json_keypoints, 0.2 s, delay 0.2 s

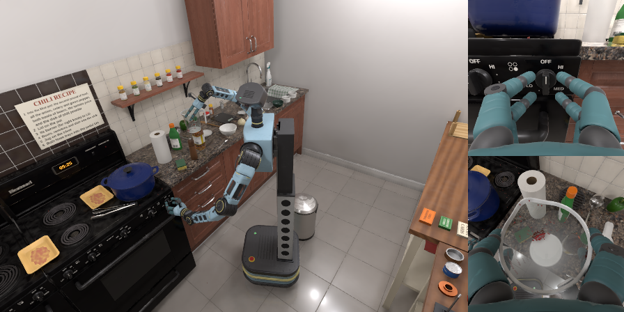R 545 -282 1270, 66 -1 -75, -1 -100 0, 112, tips 19 -67 128, 19 67 129, -19 60 133, -19 -62 132. L 624 177 856, 86 -51 0, -51 -86 0, 30, tips 18 23 131, 19 -23 131, -19 -23 131, -19 23 131. Base. Camera -104 1263 1984, 20 -81 -56, -98 -17 -10
{"right": {"points": [465.3, -281.2, 1360.4, 545.4, -216.0, 1270.6, 544.1, -347.7, 1270.4], "thumb": [18.9, -66.9, 128.2], "index": [18.6, 66.5, 129.1], "middle": [-18.6, 59.8, 132.5], "ring": [-18.6, -62.3, 131.7]}, "left": {"points": [520.8, 237.8, 855.7, 611.6, 155.5, 855.8, 636.8, 198.4, 855.9], "thumb": [18.5, 22.8, 131.0], "index": [18.6, -23.2, 131.1], "middle": [-18.6, -23.2, 131.1], "ring": [-18.6, 23.1, 131.1]}, "base": [0.0, 0.0, 0.000]}

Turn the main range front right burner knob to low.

{"right": {"points": [463.9, -280.9, 1361.4, 544.0, -220.4, 1271.6, 542.8, -342.7, 1271.4], "thumb": [17.6, -48.2, 133.0], "index": [20.6, 36.5, 134.0], "middle": [-16.6, 0.8, 128.5], "ring": [-16.6, -2.3, 129.7]}, "left": {"points": [530.2, 232.0, 856.6, 621.3, 150.0, 856.4, 646.3, 192.8, 856.4], "thumb": [18.5, 22.7, 131.1], "index": [18.6, -23.0, 131.1], "middle": [-18.6, -23.0, 131.1], "ring": [-18.6, 23.0, 131.1]}}
